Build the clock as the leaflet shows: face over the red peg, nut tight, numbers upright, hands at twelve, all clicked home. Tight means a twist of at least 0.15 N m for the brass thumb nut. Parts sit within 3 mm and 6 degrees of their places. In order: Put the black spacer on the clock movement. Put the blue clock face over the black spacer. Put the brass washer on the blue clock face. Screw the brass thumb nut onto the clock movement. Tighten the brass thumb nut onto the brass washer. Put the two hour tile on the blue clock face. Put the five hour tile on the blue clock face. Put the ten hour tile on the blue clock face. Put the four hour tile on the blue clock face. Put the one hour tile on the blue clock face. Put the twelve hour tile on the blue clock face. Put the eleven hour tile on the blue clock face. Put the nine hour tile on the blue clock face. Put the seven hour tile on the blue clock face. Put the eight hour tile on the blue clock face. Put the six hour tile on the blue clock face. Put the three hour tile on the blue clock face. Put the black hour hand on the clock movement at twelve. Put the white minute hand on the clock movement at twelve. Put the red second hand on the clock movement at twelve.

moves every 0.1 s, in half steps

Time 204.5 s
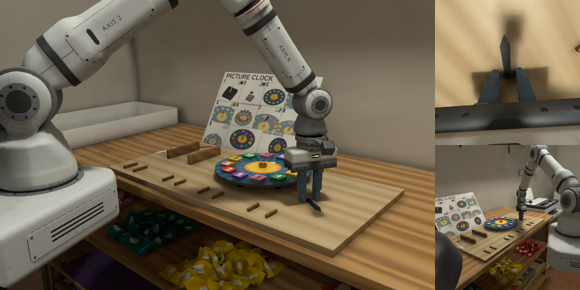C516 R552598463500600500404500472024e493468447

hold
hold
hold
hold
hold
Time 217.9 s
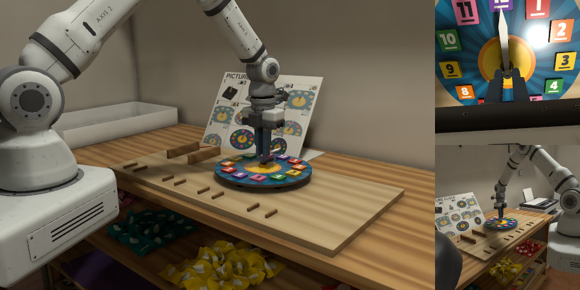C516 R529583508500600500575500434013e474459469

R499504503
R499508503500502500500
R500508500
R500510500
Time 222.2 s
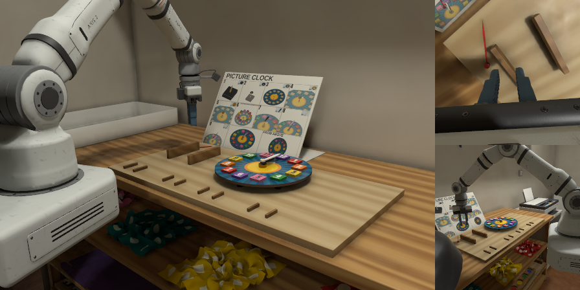C516 R473574572500600499528499404024e444463498

R436534571501518502500
R460566544503510501500
R484578520
R495568507500502500500
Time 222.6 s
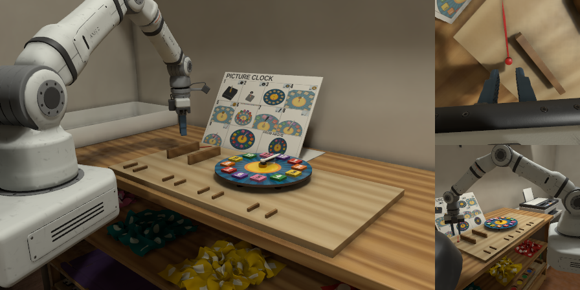C516 R466587581500600500522500402024e441474507

R500548500
R502530499
R502514499
hold
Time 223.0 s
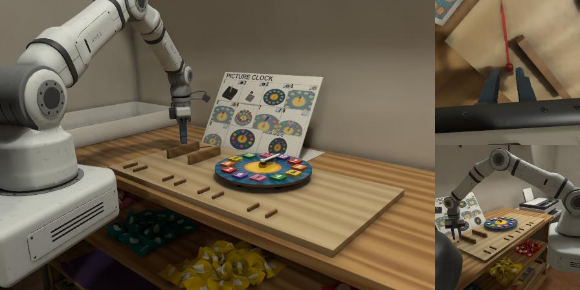C516 R466592581500600499521499402024e441478509

hold
hold
R503502496500494500500
R503506494500490500500
R502516495
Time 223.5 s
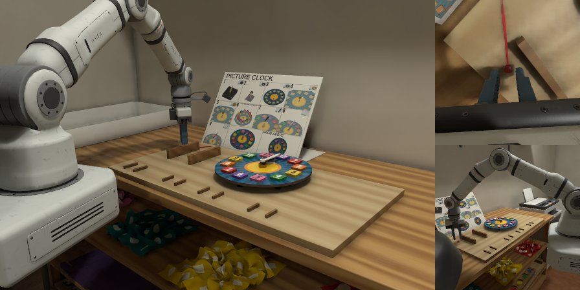C516 R466593580500600499525499403024e442478509

R499524498
R500522500
R501514502
R500506500
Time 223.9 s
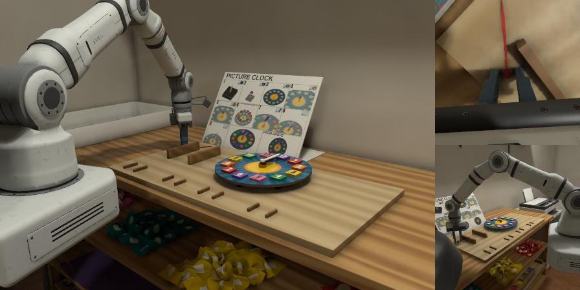C516 R466597580500600499526499403024e442481511

hold
hold
R500498500500500500482
hold
hold
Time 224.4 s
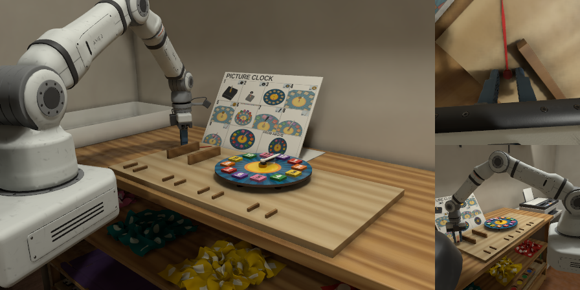C516 R466598580500600499526499403021e442481511

hold
hold
hold
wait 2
R499478498
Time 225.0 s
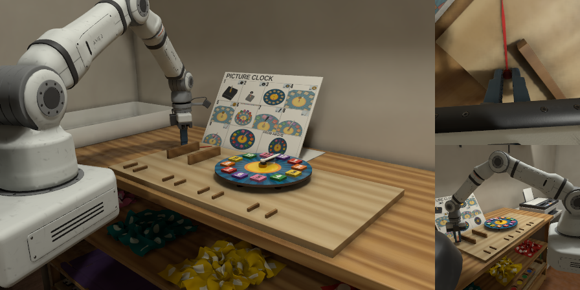C516 R466597580500600499526499403013e442481511

R499454498
R501418497
R508402489500498500500
R534420461500490500500
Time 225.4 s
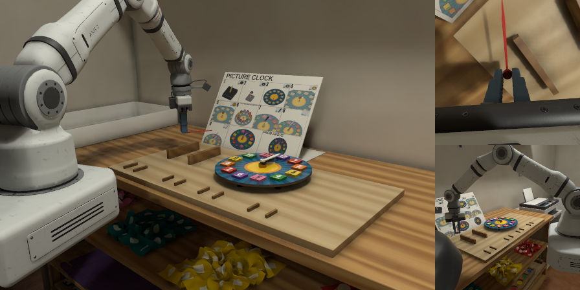C516 R467583579500600500526500403013e441472506

R562454430500482500500
R580482413500478500500
R582494408500478500500
R581500406499476498500
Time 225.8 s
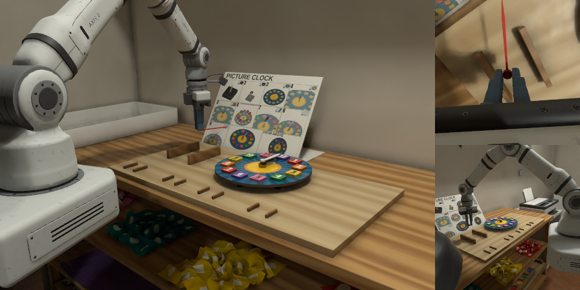C516 R484577560500600501542501409013e448462495

R582500405497476499500
R584500404497478499500
R585500406500478500500
R583498407500476500500
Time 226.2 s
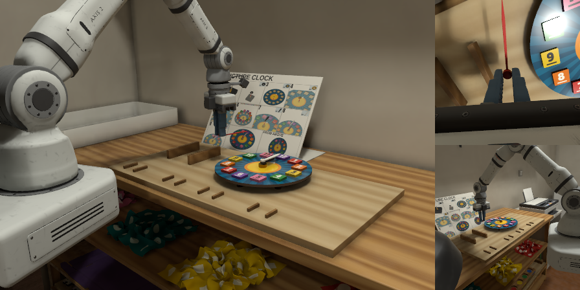C516 R501577540499600501557501418013e457457485

R582498405499476498500
R582500405499478498500
R581500406499478498500
R577500415499478498500
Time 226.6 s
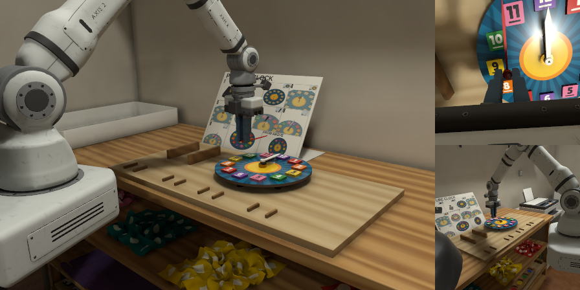C516 R518577520500600501570501429013e466455475

R568502424497480499500
R552514442497486499500
R537526459499490498500
R518530479
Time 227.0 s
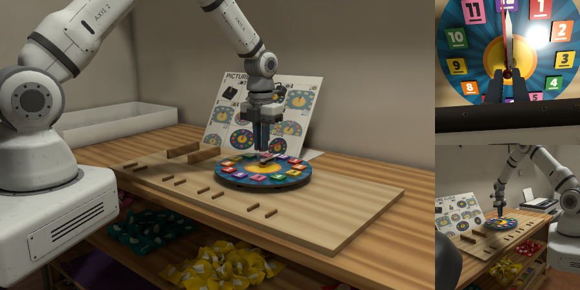C516 R528580509500600500577500436013e472457469

R507524492
R502512499500500500500
hold
hold
R498500501
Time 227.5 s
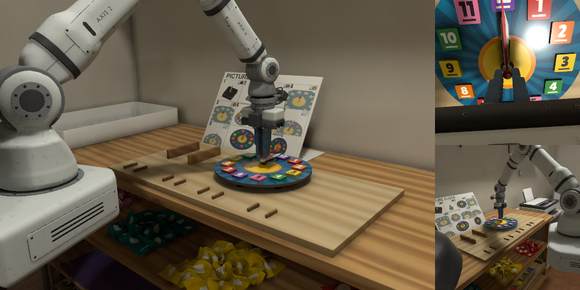C516 R529583509500600500577500436013e474458469

hold
hold
R500502500
R500504500500502500500
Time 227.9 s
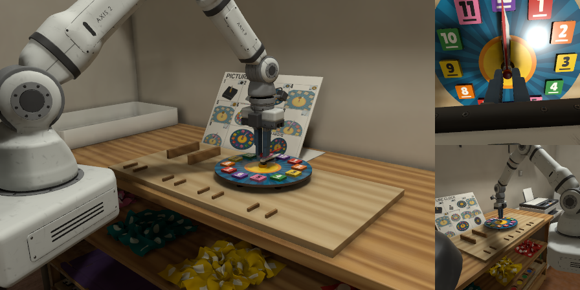C516 R529583509500600500577500436013e474459470

R501506502
R500506500
R500506500
R500506500
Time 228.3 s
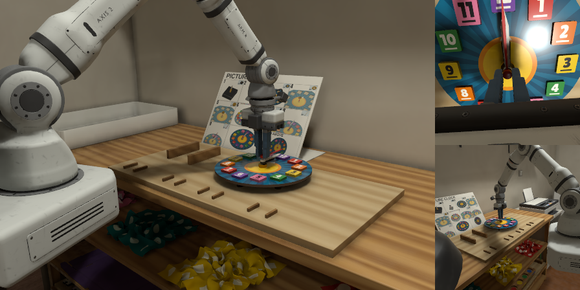C516 R529584509500600500576500435013e475459470

R500508500
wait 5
R501508497
R499506498
hold
R498506501
hold
hold
